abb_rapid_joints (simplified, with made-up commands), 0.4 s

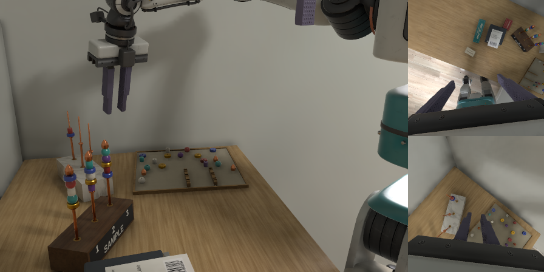R joints 36 104 -46 90 -94 78 -98, 312 -689 175, 0 -27 -96, -100 -1 0, 28. L joints 130 2 -92 77 -50 98 -103, 370 -51 403, 0 0 -100, 0 -100 0, 128. Torso joints 382. Base. Camera 770 158 416, -63 -71 -32, -75 66 0
T_ROB_R: MoveAbsJ [36.0,104.5,-46.1,89.9,-94.1,78.5,-98.1], v10, fine, tool0;
T_ROB_R: g_MoveTo 27.9;
T_ROB_L: MoveAbsJ [130.3,2.2,-92.3,76.9,-50.4,98.1,-103.1], v10, fine, tool0;
T_ROB_L: g_MoveTo 128.0;
Set_torso [382.1];
Set_base [0.0,0.0,0.0];

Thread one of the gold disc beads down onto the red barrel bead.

T_ROB_R: MoveAbsJ [34.9,114.5,-64.2,105.7,-93.0,59.9,-86.4], v300, fine, tool0;
T_ROB_L: MoveAbsJ [130.4,2.1,-92.2,76.8,-50.4,98.2,-103.1], v10, fine, tool0;
